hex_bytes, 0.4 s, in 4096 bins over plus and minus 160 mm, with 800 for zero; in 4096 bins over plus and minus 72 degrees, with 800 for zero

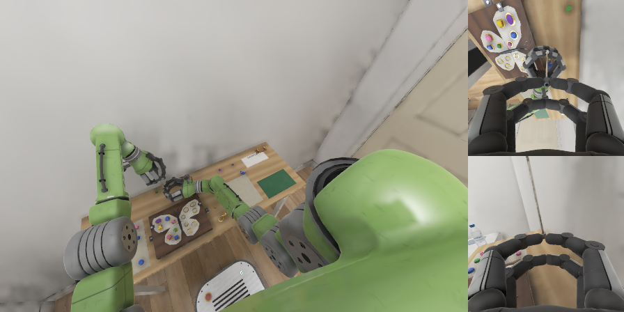R -339 690 365, -99 0 -11, -11 14 98, 3, tips 18 -12 132, 18 7 131, -18 6 130, -18 -6 130. L -312 570 369, 28 96 7, -24 0 97, 8, tips 18 13 131, 18 -11 131, -18 -5 130, -18 6 129. Base. Camera 802, 0 76 65, 100 0 0

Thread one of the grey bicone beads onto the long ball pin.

800800800800800800FFD8008008008008008008008008008008008007ED7FF8547F0852806FFF800800800800800800800800800800800800800800800
